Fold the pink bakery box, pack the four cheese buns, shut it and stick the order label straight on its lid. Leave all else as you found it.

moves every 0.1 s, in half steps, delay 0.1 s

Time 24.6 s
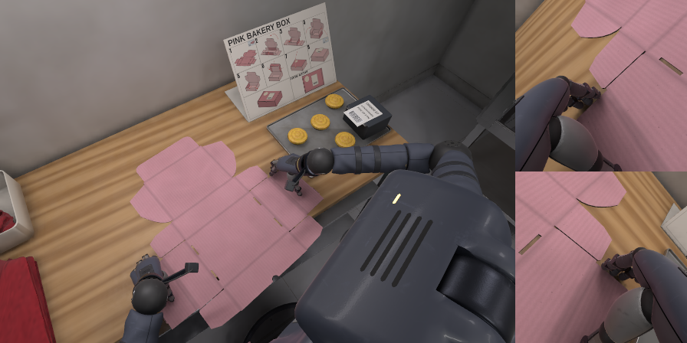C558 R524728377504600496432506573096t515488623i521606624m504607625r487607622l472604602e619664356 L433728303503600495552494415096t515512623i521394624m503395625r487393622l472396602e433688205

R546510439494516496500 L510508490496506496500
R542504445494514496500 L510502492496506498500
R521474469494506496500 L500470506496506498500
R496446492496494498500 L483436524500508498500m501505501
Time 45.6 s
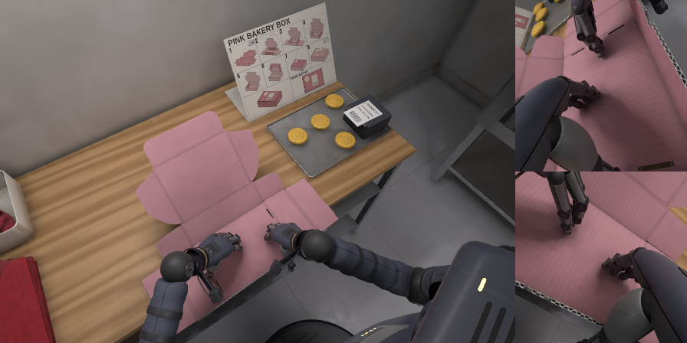C558 R513726321498599487446510584096t516492623i521606624m504606625r487607621l472604602e600709292 L474728315501600503432503427096t515511623i521394624m504393624r487393621l472395602e440690222

L498508498t500489502i500510502m501510502r500505500l500504502
L498484498t500482501i500517501m500515501r500512500l500509505
L498460496t500483501m501514501r500512500
L494444496496496502500t500488500i500511500m500512500r500512500l501506503
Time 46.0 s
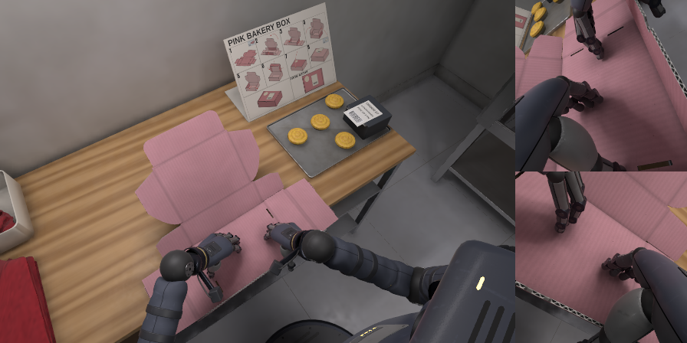C558 R513726321497599488446508584096t516491623i521606624m504605625r487607621l472604602e600709292 L474724314501600501431501427074t515497624i521410625m504405625r487403621l472403606e439688223

L486444490498488502500t500487500i500512500m500512500r500512500l501509503
Rm499502501 L473452479500478500500t500486500i500513500m500512500r500512500l501511503
Rm499503501 L463460471500470500500t500493500i500511500m500512500r500512500l500510502
L459464465498466500500t500497500i500505500m500510500r500511500l500513500
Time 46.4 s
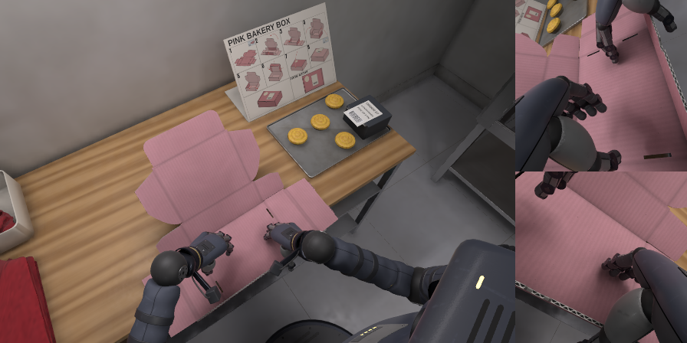C558 R513726321497599489446508584096t515491623i521606624m504605625r487607621l472604602e600709292 L469713310500600501443501418047t515483624i521423625m504419625r487418622l473414609e435685217

L457466465498466500500t500498500i500503500m500505500r500505500e487486452
Rm499504501 L457472469498466500500m500504500r500505500l500503500
L455478475500464500500t500497500l500501500
L451484479500464500500t501496499i500504499m500503499r500502500
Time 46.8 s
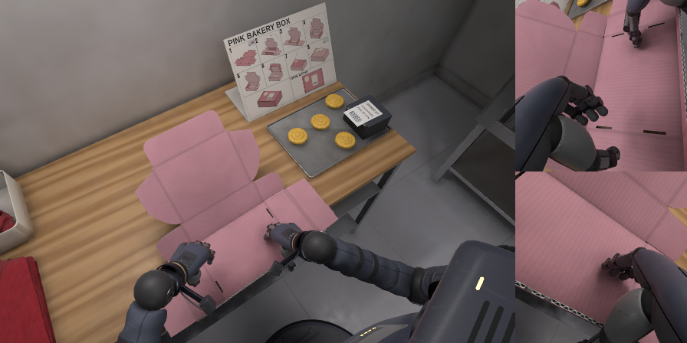C558 R513726321497599489446508584096t515491623i521606624m504605626r487607621l472604602e600709292 L461707303500600500463500407041t515482624i521426625m504425625r488424622l473422609e433682209

L448492482498466500500t500501500i499500500m500501500
Rm500505500 L446498486498466500500t500500501i500499500
L446502488500464500500t500501501
Rm500505499 L444504488500464500500
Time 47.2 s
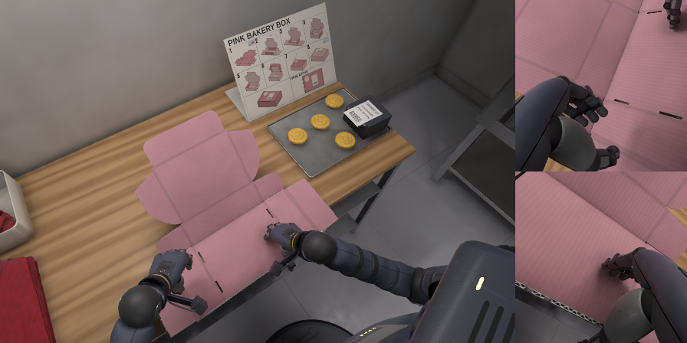C558 R513726321497599489446508584096t515491623i521606624m504605626r487607621l472604602e600709292 L449705298500600500493500400040t515481625i521426625m504426625r488426622l473423609e432679199

L446504494500466500500
Rm499505499 L443506520498468500500
Rm499505499 L443510550498468500500
L444514574500468500500
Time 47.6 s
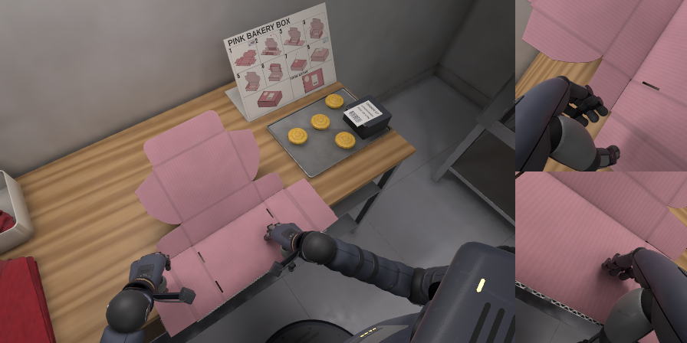C558 R513726321497599489446508584096t515491623i521606624m504606625r487607621l472604602e600709292 L437706301500600500518500402039t515481625i521426625m504426625r488426622l473423609e432680201

Rm499505500 L444514584500468500500
L443514588500470502500
L450514581500474502500
Rm499506500 L470510551500484502500
